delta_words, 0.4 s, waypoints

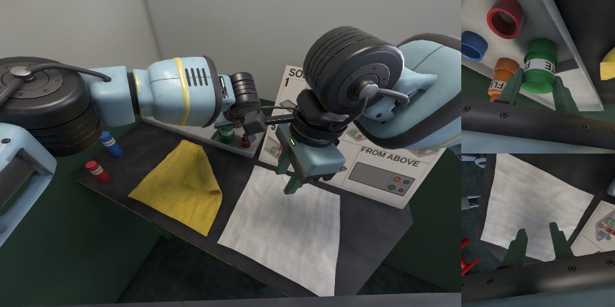R 110 286 183, -6 100 -1, -18 0 98, 36. L -14 368 447, -18 84 51, -95 0 -33, 45. Base. Camera 432, 0 75 66, 100 0 0

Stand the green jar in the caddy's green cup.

R right 0 tipaway 0 close 1 L down 4 near 1 close 8 B500500500
